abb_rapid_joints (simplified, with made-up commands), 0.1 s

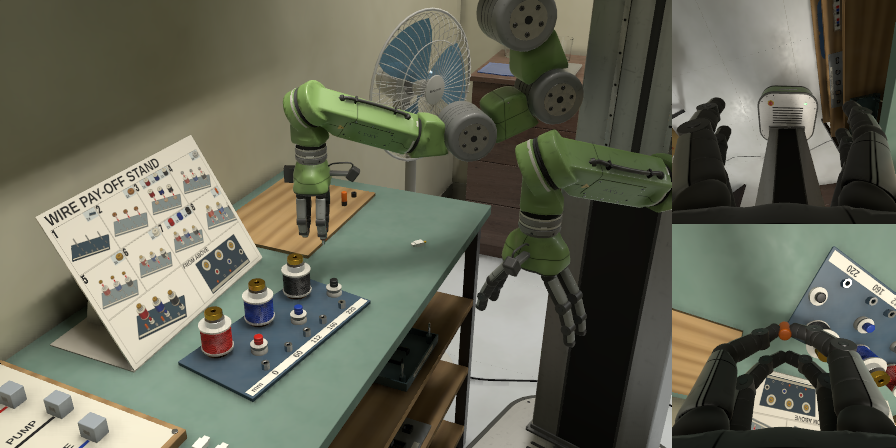R joints 38 -28 84 54 55 -143 -18, 380 -433 119, -1 -1 -100, 80 60 -1, 7, tips 18 -10 146, 18 13 146, -18 6 146, -18 -4 146. L joints -28 -42 96 54 127 139 -115, 387 35 125, 0 0 -100, 0 -100 0, 126, tips 18 74 147, 18 -74 147, -18 -74 147, -18 74 147. Torso joints 704. Base. Camera 1255 439 748, -65 -61 -45, -67 74 -3
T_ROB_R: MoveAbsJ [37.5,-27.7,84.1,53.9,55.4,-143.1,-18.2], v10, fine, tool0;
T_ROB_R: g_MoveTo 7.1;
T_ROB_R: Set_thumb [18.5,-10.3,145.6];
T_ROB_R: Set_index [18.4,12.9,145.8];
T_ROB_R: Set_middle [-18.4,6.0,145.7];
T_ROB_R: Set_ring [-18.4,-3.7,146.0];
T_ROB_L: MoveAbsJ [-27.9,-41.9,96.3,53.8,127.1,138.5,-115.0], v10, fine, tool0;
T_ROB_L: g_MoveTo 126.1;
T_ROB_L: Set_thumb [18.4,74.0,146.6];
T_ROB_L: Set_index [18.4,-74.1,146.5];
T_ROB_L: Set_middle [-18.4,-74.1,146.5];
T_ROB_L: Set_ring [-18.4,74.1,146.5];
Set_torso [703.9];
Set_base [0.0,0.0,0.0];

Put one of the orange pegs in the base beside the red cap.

T_ROB_R: MoveAbsJ [30.2,-20.9,81.1,49.9,55.3,-142.2,-11.4], v400, fine, tool0;
T_ROB_R: g_MoveTo 0.0;
T_ROB_R: Set_thumb [18.5,10.1,134.0];
T_ROB_R: Set_index [18.4,-17.2,128.9];
T_ROB_R: Set_middle [-18.4,-23.6,126.8];
T_ROB_R: Set_ring [-18.4,26.3,126.0];
T_ROB_L: MoveAbsJ [-27.9,-42.0,96.2,53.7,127.4,138.1,-114.7], v10, fine, tool0;
Set_torso [705.3];
